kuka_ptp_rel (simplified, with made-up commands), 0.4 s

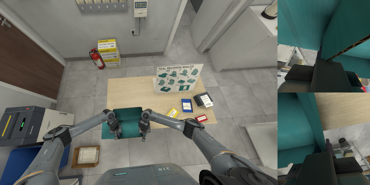R joints 23 16 -75 82 -82 -46 148, 173 -53 839, -31 -4 -95, 0 -100 4, 16. L joints 33 33 -88 82 -72 -22 136, 176 187 821, -47 -1 -88, 1 -100 0, 7. Torso joints 639. Base. Camera 216 -5 1746, 36 -3 -93, -9 -100 0

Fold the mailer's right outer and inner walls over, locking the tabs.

R: PTP_REL {A1 1.21, A2 -0.12, A3 -1.84, A4 -0.01, A5 0.69, A6 1.35, A7 0.92}
R: GRIP(25.8)
L: PTP_REL {A1 0.01, A2 0.04, A3 0.02, A4 0.16, A5 -0.07, A6 -0.02, A7 0.12}
L: GRIP(0.3)
